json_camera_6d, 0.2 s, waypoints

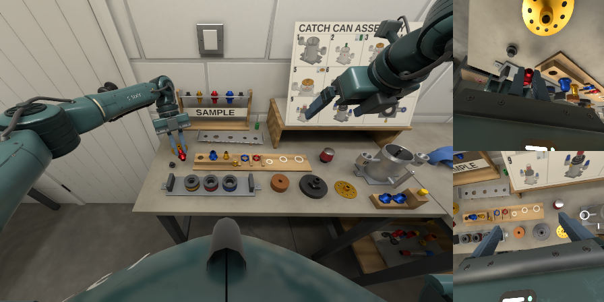R 249 -89 383, -5 25 97, 100 -7 7, 110. L -159 -1 575, 21 94 28, 91 -29 29, 17. Base. Head 0 46. Camera 472, 0 -70 -72
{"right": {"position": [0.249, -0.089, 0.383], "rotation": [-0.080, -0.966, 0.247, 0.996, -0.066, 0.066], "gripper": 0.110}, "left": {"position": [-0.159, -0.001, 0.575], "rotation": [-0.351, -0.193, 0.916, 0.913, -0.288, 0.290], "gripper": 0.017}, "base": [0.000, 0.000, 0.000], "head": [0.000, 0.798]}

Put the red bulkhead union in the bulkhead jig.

{"right": {"position": [0.249, -0.089, 0.383], "rotation": [-0.080, -0.966, 0.247, 0.996, -0.066, 0.065], "gripper": 0.110}, "left": {"position": [-0.151, 0.000, 0.559], "rotation": [-0.214, -0.425, 0.879, 0.974, -0.162, 0.158], "gripper": 0.000}, "base": [0.000, 0.000, 0.000], "head": [-0.002, 0.797]}
